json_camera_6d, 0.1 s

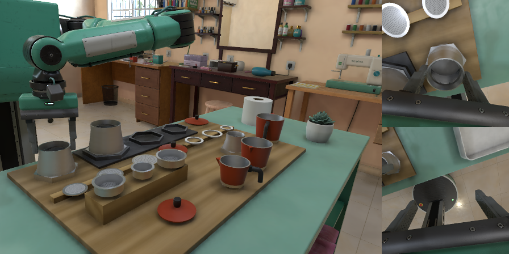R -525 -116 485, -6 95 30, -74 16 -65, 110. L -316 44 628, -6 95 31, -92 7 -40, 67. Base. Camera 337, 6 -95 -31
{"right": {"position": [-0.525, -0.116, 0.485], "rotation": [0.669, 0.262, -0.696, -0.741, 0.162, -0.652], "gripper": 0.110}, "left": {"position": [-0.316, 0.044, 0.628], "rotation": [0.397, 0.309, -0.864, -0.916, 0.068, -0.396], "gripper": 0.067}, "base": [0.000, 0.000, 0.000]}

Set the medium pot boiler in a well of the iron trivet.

{"right": {"position": [-0.525, -0.116, 0.485], "rotation": [0.669, 0.262, -0.696, -0.741, 0.161, -0.652], "gripper": 0.110}, "left": {"position": [-0.316, 0.039, 0.626], "rotation": [0.397, 0.309, -0.864, -0.916, 0.068, -0.396], "gripper": 0.059}, "base": [0.000, 0.000, 0.000]}
